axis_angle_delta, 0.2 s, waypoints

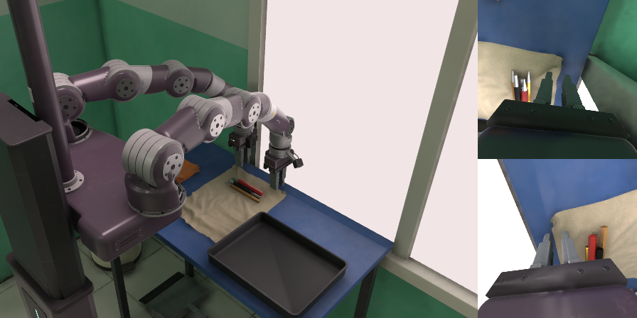R 593 -117 30, -1 0 -100, -100 -1 1, 21. L 592 39 43, 0 0 -100, 100 1 0, 22. Base. Camera -444 -913 1041, 60 56 -58, 69 -72 1

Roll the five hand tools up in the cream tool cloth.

right position: 0.0 0.0 -0.6; rotation: -0.09 -1.00 0.02 0.3
left position: 0.2 -0.1 -1.5; rotation: -0.64 -0.77 -0.07 0.5
base: 0.0 0.0 0.0
